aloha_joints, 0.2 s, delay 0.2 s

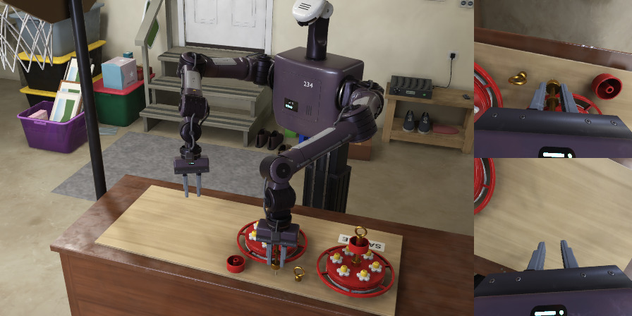R joints 102 24 -106 78 -69 12 96, 595 -82 105, 13 16 -98, 77 -64 0, 28. L joints 99 27 -121 51 -73 23 144, 634 297 57, 0 0 -100, 47 -88 0, 25. Torso joints 830. Base. Camera 1530 945 954, -66 -59 -46, -67 74 1
[1.732, 0.463, -2.106, 0.892, -1.281, 0.395, 2.507, 0.23, 1.776, 0.417, -1.852, 1.364, -1.202, 0.203, 1.680, 0.25, 0.830, 0.000, 0.000, 0.000]

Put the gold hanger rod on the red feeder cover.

[1.904, 0.557, -2.091, 1.221, -1.342, 0.379, 2.680, 0.00, 1.779, 0.418, -1.851, 1.364, -1.204, 0.205, 1.680, 0.25, 0.828, 0.000, 0.000, 0.001]
